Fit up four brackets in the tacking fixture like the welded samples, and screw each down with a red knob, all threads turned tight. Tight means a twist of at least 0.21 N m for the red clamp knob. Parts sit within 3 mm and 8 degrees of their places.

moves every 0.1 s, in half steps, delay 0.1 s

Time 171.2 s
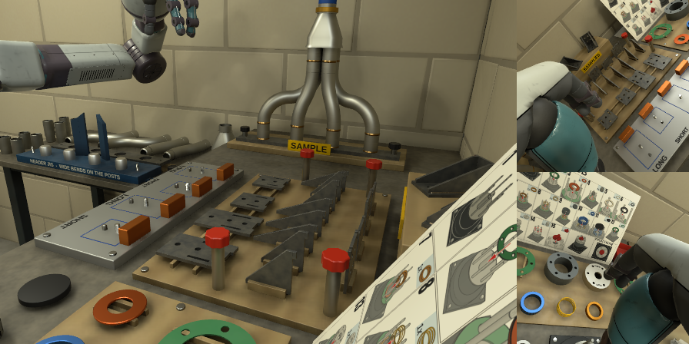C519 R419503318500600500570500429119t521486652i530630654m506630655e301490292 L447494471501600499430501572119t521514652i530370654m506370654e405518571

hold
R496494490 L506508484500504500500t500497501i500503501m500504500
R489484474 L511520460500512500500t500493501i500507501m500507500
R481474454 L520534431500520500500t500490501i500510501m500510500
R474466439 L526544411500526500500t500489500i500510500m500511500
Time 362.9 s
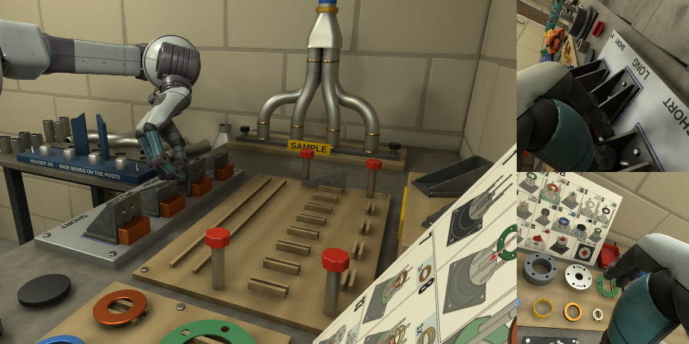C519 R412494305500600500570500429119t521486652i530630654m506630655e293483284 L460562424540588473543508590011t521458653i530427655m506427654e414519566

L502496499
L503472501t500499500
L507446500
L524428502
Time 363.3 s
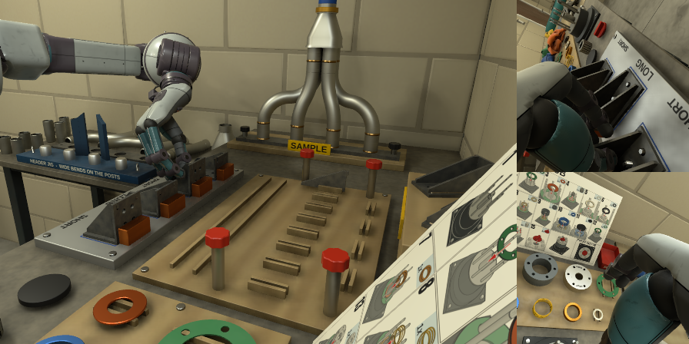C519 R412494305500600500570500429119t521486652i530630654m506630655e293483284 L461559424540588473543508590014t521460653i530425655m506425654e414519566

L548428506
L578450509i499500500
L601478511
L612498511
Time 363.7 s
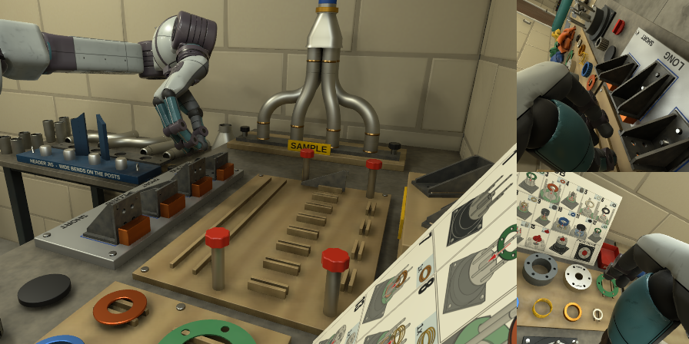C519 R412494305500600500570500429119t521486652i530630654m506630655e293483284 L472547425540588473543508590014t521459653i530425655m506425654e418518563

L615506512
L614506510
L615506512
L613506513
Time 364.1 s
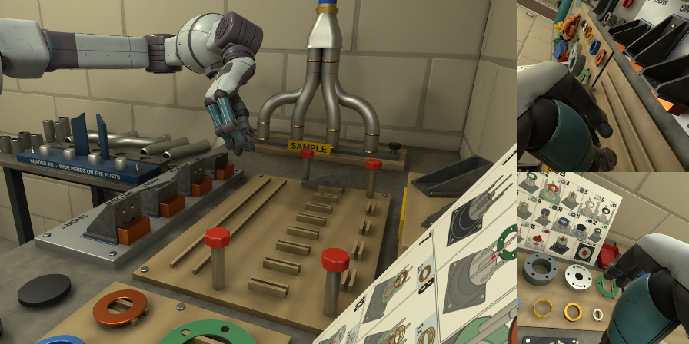C519 R412494305500600500570500429119t521486652i530630654m506630655e293483284 L495547428539588473543508590014t521459653i529425655m506425654e425512557

L613506513
L613506513
Re502500499 L613508513e541472447
L612512511
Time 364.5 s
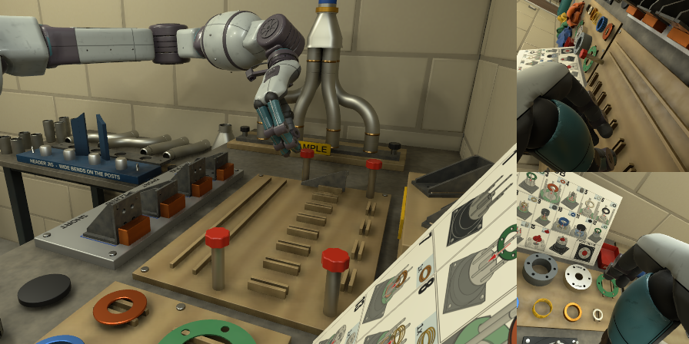C519 R412494305500600500570500429119t521486652i530630654m506630655e293483284 L519548431539588473543508590014t521459653i529425655m506425654e433505548

L602524510
L577546507
L545570505501498497500
L518568503
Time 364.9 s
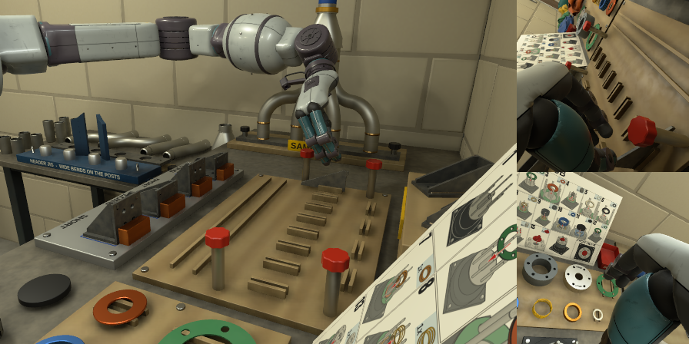C519 R412494305500600500570500429119t521486652i530630654m506630655e293483284 L537555432539588473543508590014t521459653i529425655m506425654e441500536

L505550501
L498526501
L497510499
hold
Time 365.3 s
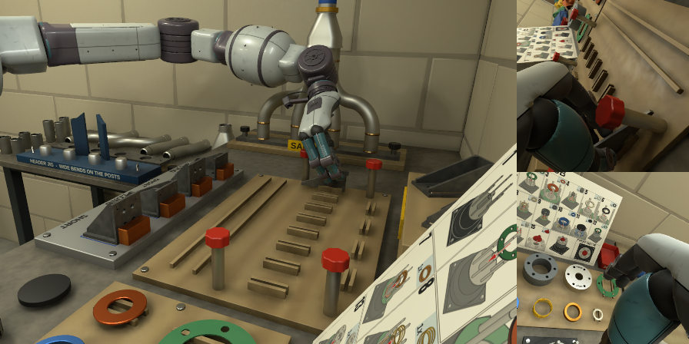C519 R412494305500600500570500429119t521486652i530630654m506630655e293483284 L539564432540588473543508590014t521459653i529425655m506425654e442502534

hold
Li500502500m499501500
L500500500498500501500t500496500i500505500m499504500
hold
Lt500496500i500505500m500505500
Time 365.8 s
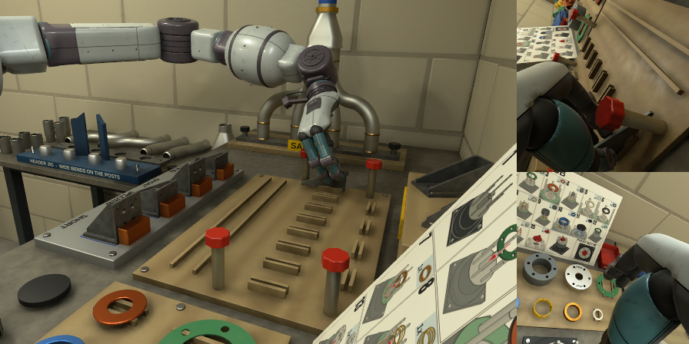C519 R412494305500600500570500429119t521486652i530630654m506630655e293483284 L538564432540588473543508590011t521458653i529427655m506427654e442502534

Lt500497500i500505500m500505500
Lt500497500i500505500m500505500
Lt500496500i500505500m500505500
Lt501493498i500505498m501501499
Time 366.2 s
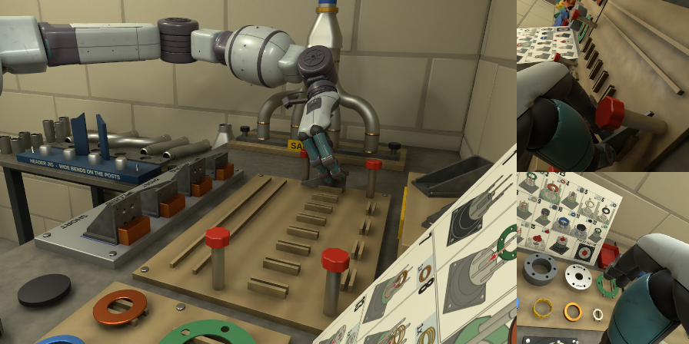C519 R412494305500600500570500429119t521486652i530630654m506630655e293483284 L538564432540588473543508590002t521455653i529432655m505432654e442502534

Lt502483494i500510495m501503497
L500500500t503476490i500515493m501506496
L500486500t502478491
L500470500t502478491i499516493m500508496
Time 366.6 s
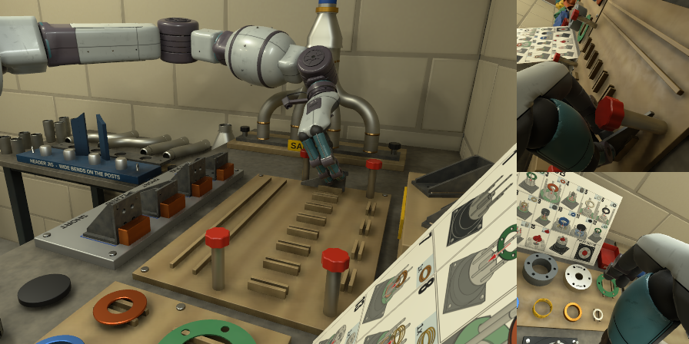C519 R412494305500600500570500429119t521486652i530630654m506630655e293483284 L538564432540588473543508590000t522452653i530434654m506432654e442502534

L498456492
L494456487
L495472489
hold
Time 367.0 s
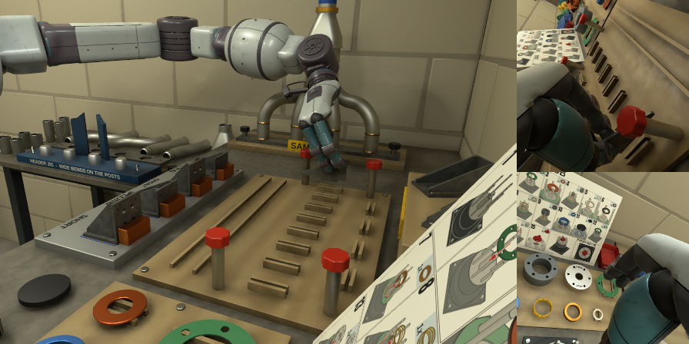C519 R412494305500600500570500429119t521486652i530630654m506630655e293483284 L538557431540588473543509590000t522452652i531434654m505433654e442500534

L500500500
L500500500
L498496501
L488476503
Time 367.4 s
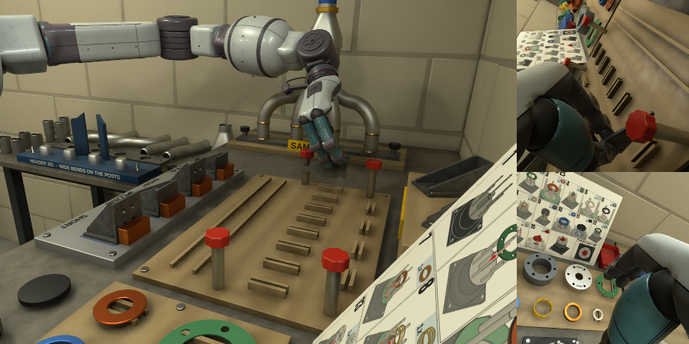C519 R412494305500600500570500429119t521486652i530630654m506630655e293483284 L538556430540588473543508590000t522452652i531434654m505433654e442500534

L472458508
L439460516
L411478523
L396490528
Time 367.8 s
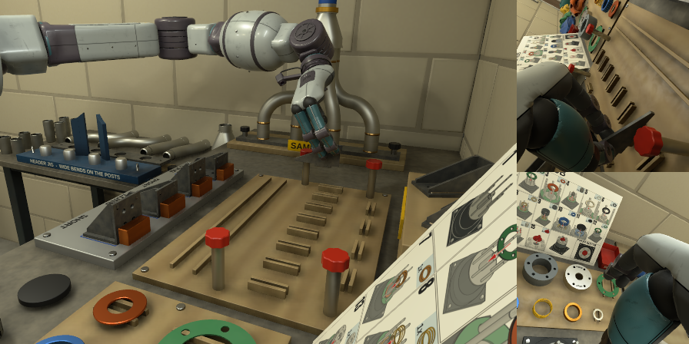C519 R412494305500600500570500429119t521486652i530630654m506630655e293483284 L532550432540588473543508590000t522452652i531434654m505433654e439501540

L391492529
L391494529499500503500
L392494526e437548566
L393494528e438540559
